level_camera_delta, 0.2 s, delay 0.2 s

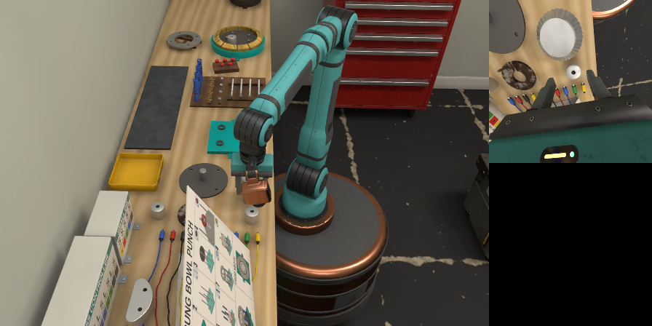R 27 953 940, 0 100 1, 100 1 -4, 60. Camera 1061, 1 67 74, 100 -1 0

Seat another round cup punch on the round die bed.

R501551483499500500500
